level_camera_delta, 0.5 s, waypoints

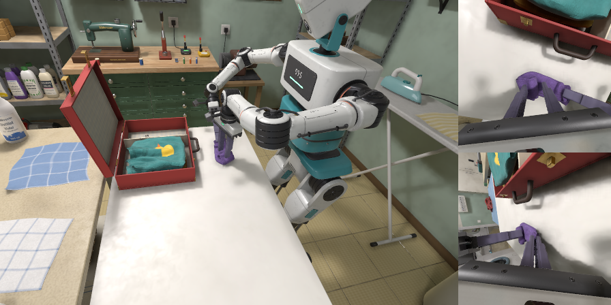R -3 655 891, 19 56 -81, 4 82 57, 4. L 24 643 797, -4 100 5, -59 -7 80, 39. Base. Camera 681, 4 63 78, 100 -7 0

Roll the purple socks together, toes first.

R500500500500500500496 L492501512505503504500
